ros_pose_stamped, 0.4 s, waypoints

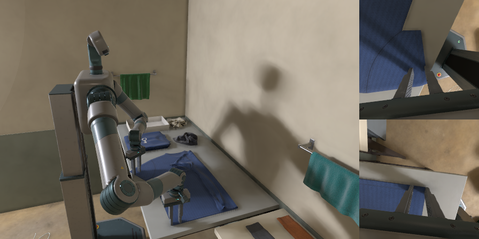R 370 -417 15, 0 0 -100, -100 -5 0, 33. L 235 66 16, -1 0 -100, -82 -57 0, 33. Base. Camera 122 -1285 900, 27 89 -36, 96 -28 2
right_pose: {position: {x: 0.3703, y: -0.4169, z: 0.0152}, orientation: {x: -0.726, y: 0.687, z: 0.000, w: 0.000}}
right_gripper: {position: 0.0334}
left_pose: {position: {x: 0.2348, y: 0.0659, z: 0.0165}, orientation: {x: -0.885, y: 0.465, z: 0.003, w: 0.001}}
left_gripper: {position: 0.0328}
base: {forward: 0.0000, left: 0.0000, turn_left: 0.000}

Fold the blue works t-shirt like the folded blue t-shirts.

right_pose: {position: {x: 0.3702, y: -0.4172, z: 0.0111}, orientation: {x: -0.726, y: 0.688, z: 0.001, w: 0.000}}
right_gripper: {position: 0.0333}
left_pose: {position: {x: 0.2347, y: 0.0660, z: 0.0125}, orientation: {x: -0.886, y: 0.465, z: 0.003, w: 0.001}}
base: {forward: -0.0002, left: 0.0000, turn_left: 0.000}
